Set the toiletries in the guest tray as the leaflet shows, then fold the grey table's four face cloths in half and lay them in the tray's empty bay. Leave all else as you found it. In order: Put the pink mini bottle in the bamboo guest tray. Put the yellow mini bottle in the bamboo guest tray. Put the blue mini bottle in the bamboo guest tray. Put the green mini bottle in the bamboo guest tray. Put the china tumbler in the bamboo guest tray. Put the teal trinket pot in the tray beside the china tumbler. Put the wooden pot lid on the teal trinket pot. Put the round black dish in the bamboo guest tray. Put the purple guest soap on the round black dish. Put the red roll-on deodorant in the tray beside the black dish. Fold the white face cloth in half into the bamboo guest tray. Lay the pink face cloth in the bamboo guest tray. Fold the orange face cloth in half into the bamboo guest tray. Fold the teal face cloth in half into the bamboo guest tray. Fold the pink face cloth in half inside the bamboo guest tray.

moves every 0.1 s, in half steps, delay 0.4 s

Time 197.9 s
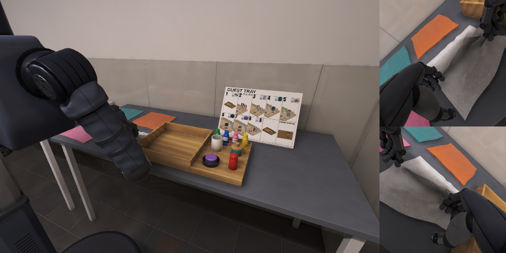C526 R411619460491600502521500598050t515514625i521579626m504579625r488580622l472581610e452595370 L370618479507600495441500419057t515499625i518406626m505447606r487444609l474435607e298596409

Lr500500497l501500496
Rt500499500i500501500m500499500
Rt500494501i499508501m500489495r500494498l501499500
Rt500484501i497517501m501474480r500477488l503484497
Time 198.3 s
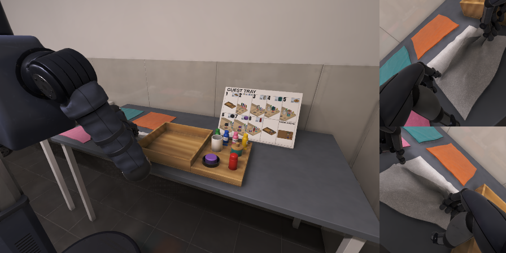C526 R411619460491600502521500598050t515514625i521579626m504579625r488580622l472581610e452595370 L370618479507600495441500419070t515512623i515399625m506456576r490460568l478461563e298596409

Rt500478499i495520499m502468462r502461465l506463483
Rt500480498i495518497m502476458r502469454l506460462
Rm501490470r502484458l504474457
Rm500499487l501494469
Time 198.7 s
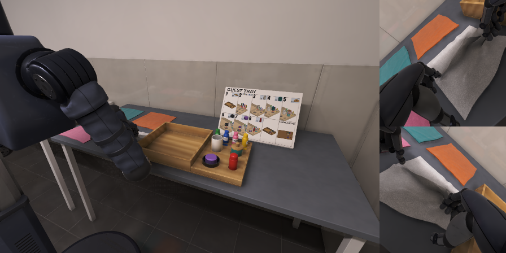C526 R411619460491600502521500598055t515508626i520588627m504567619r488572619l473578609e452595370 L370618479507600495441500419070t515513623i515399625m506457574r490460566l479461560e298596409

Rm500500495l500500485
Rt500499500
Rr500500499l500500498
Rl500500499
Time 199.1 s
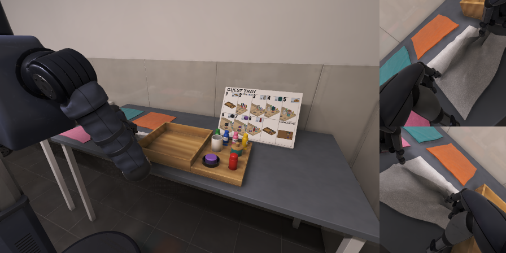C526 R411619460491600502521500598072t515489623i515606624m506544577r490540569l479538566e452595370 L370618479507600495441500419070t515513623i515399625m506457574r490460566l479461560e298596409

hold
hold
hold
hold
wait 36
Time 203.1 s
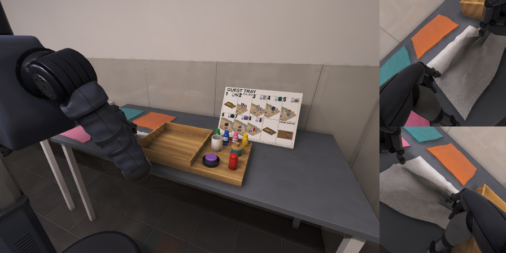C526 R411619460491600502521500598072t515488623i515606624m506544575r490540566l478539560e452595370 L370618479507600495441500419070t515512623i515398625m506457574r490460566l479461560e298596409

R500502500t500504501i500496501 L498502498t500490502i500504501
Rt500512502i500489502 L499504494t500483502i500512501
R502504498t500511501i500489501 L498506491t500484501i500511500
R502506498t500513500i500486500 L496506489t500489500
R502508498t500510500i500489500 L495508485t500490500i500507499
R502510500t500512500i500488500 L495510483t500487500i500511500
R504512501t500514500i500487500 L495510483t500488500i500512500
R504512499t500512500i500489500 L493510482t500501500i500503500
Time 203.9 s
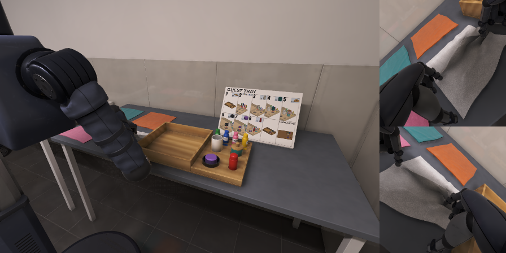C526 R411619460491600502521500598056t515499625i515594625m506544575r490540566l478539560e452595370 L369619478507600495441500419048t515496625i515410626m506457574r490460566l479461560e297596407

R504512499t500508500i500495500 L493512482t501491499i501510499m500500499r500499499l500500499
R504512499t500502500i500497500 L495512483t500500499i500503500m500500501r500499500
R504512499500502500500t500502500 L495510483t500497500i500504500m500500501
R504512501t500504499i500493499m500500499r500500499l501501499 L495510483t500494499i500507499m500499500
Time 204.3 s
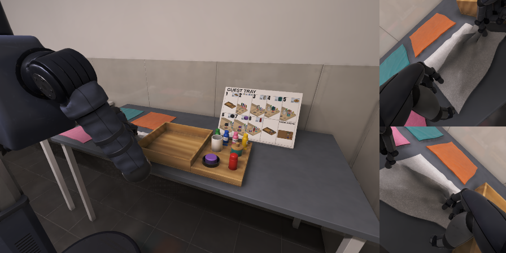C526 R412621460491600502521500598033t515513625i515579625m506544575r490540566l478539560e452595369 L368621474507600495441500419030t515484625i515421625m506457574r490460566l479461560e295595402

R504510501t500501500i500499500r500501500 L495510485t501481496i502520495m500500497r500500497l500499498
R504510499i500501500 L493510484t500496500i500504500m500500499r500501500l500500501
R502508498r500500501 L494510487t500505501i499493501m500500501r500500501l500500501
R502506500 L496508489
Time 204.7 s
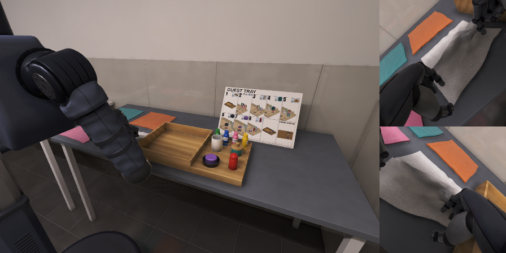C526 R413624460491600502521500598026t515518625i515574625m506544575r490540566l478539560e452595368 L367624470507600495441500419026t515482624i515425625m506457575r490459566l479461559e293593398

R500504500 L498506491
L499502494
R500502500 Lt500501500
hold
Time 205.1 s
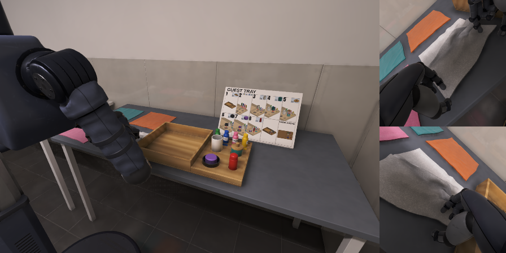C526 R413626460491600502522500598025t515519625i515574625m506544574r490540566l479540559e453595367 L366626467507600495441500419018t515477624i516430625m506456574r490460566l479461560e292592395

hold
hold
R500504500 L498506500500502500500
R500510500 L498512500
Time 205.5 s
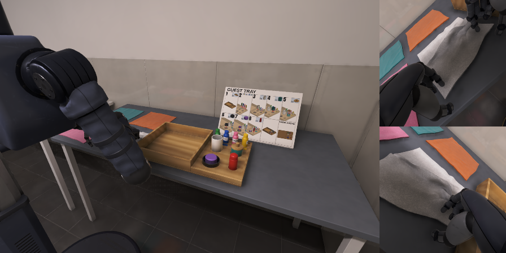C526 R413627460491600502522500598025t515519625i515574625m506544574r490540566l479540559e453595367 L366626466507600495441500419024t515480624i515426625m506456574r490460566l479461560e292592394

R500512498 L500512500
R500512498 L500510500
L500506500
hold
R497500493
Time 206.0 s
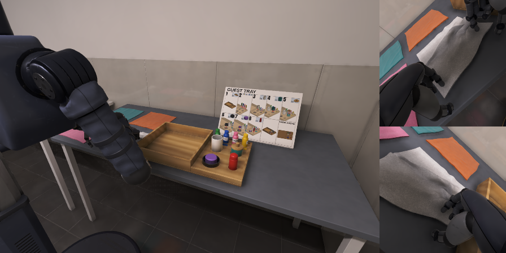C526 R413628460491600502521500598025t515519625i515574625m506544574r490540566l479540559e452595366 L365628466507600495440500420024t515480624i515426625m506456574r490460566l479461560e291591394

R495502485i499500500 L498502498
R492502478 L496502497
R490500476 L494500497i500499501
R488500475i500497500 L494500497
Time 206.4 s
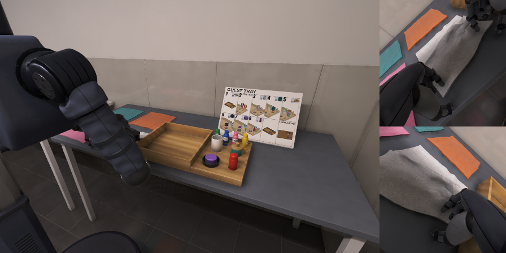C526 R413629460491600502522500598025t515519625i515575625m506544574r490540566l479540559e452596366 L365629466507600495440500420024t515480624i515426625m506456574r490460566l479461560e291591393

R488500475 L492502497i500501500
R488502475i500497500 L492502497
R488502475i501497500e503498484 L493502495i499503499
R490500476 L493502495i499504500
